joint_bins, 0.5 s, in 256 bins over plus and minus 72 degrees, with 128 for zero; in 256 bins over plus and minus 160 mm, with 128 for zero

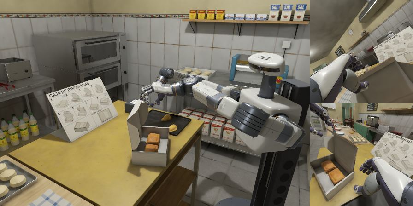R joints 92 64 -70 97 99 -59 33, 598 -242 1069, 3 51 -86, 98 17 13, 50, tips 15 14 124, 21 79 125, 4 79 125, -13 80 122, -27 82 109. L joints 119 24 -96 98 44 -59 81, 656 -21 1176, 61 -19 -77, -75 17 -63, 45, tips 15 -16 124, 21 -77 125, 4 -76 125, -12 -77 121, -28 -80 109. Torso joints 584. Base. Camera 764 963 1568, -13 -92 -38, -99 14 1

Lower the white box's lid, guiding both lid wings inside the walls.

122 117 135 97 156 122 95 132 128 128 128 128 128 128 128 128 128 128 128 128 128 128 128 128 158 130 135 174 137 101 120 128 128 128 128 128 128 128 128 128 128 128 128 128 128 128 128 128 128 128
